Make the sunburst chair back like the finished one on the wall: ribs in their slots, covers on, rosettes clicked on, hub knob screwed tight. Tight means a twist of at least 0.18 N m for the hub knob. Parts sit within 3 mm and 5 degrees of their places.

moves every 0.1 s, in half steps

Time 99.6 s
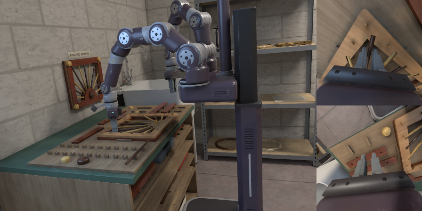C513 R516569651500600499444499417017e536448630 L435598564501600500483500598017e470484545

L503442493500498500500
L515438463500486500500
L526446426500474500504
L534468401500466500500
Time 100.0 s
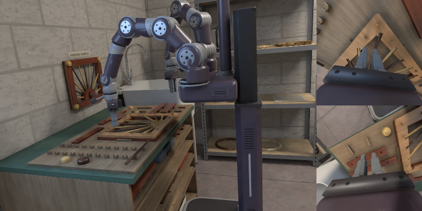C513 R516569651500600499444499417017e536448630 L438586556500600501472499596021e474471538

L539490388498462499500
L542500381498458499500
L542500381499458497500
L543500379499458497500
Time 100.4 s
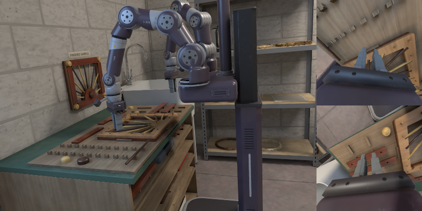C513 R516569651500600499444499417017e536448630 L446585531500600501445499583021e476465524

L542500381498458499500
L542500381498458499500
L543500379498458499500
L542500381498458499500
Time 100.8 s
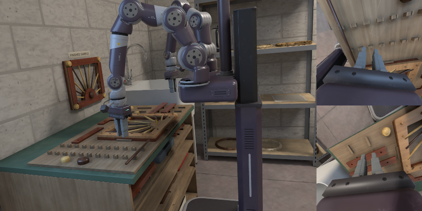C513 R516569651500600499444499417017e536448630 L455585505500600501421499562021e479462506

L541502383498460499500
L537504392498464499500
L533508410496468498500
L523520443496480498500
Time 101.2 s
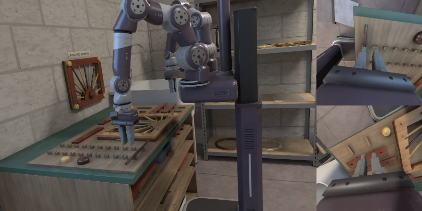C513 R516569651500600499444499417017e536448630 L463586482500600501407500538021e483462490

L511528472497490501500
L504520491
L501506498
hold
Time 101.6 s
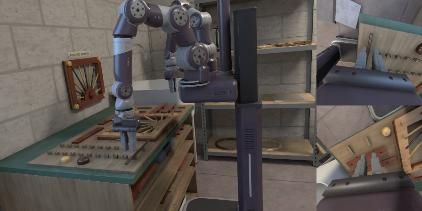C513 R516569651500600499444500417017e536448630 L464590479500600501406500533021e482465487

hold
hold
L503500508500476500500
L508502518500448500500
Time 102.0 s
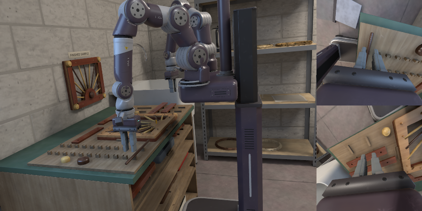C513 R516569651500600499444500417017e536448630 L465590479500600500404500526021e482465487

L511500526500428500500
L514500529500412500500
L513502531500406500500
L512502533500404500500
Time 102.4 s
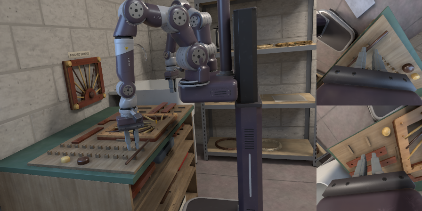C513 R516569651500600499444500417017e536448630 L467591486500600500407500464021e481465491

L514502534500402500500
Re499500502 L514502534500402500500e507502526
Re498500504 L514502534500402500500e516504530
L514500534500402500500
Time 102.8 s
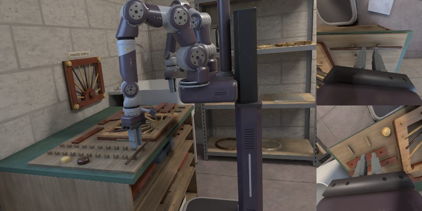C513 R516569651500600500444500417017e536448630 L470591493500600500456500410021e482465497

L513500531500402500500
L513502531500402500500
L512502533500404500500
L512500533500404500500
